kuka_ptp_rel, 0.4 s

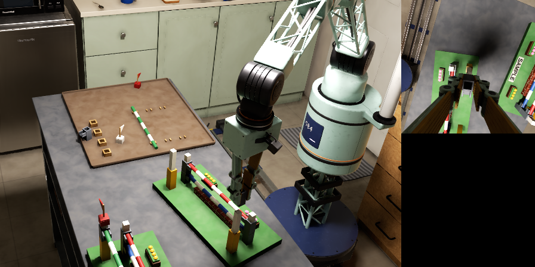R joints -34 45 69 0 67 -68, 806 522 243, -1 -1 -100, 98 21 -1, 23. Torso joints 155. Base. Camera 1380 1344 1122, -38 -72 -58, -91 41 9

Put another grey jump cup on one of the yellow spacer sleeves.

PTP_REL {A1 -0.23, A2 0.76, A3 0.22, A4 0.00, A5 -0.98, A6 0.23}
GRIP(13.8)
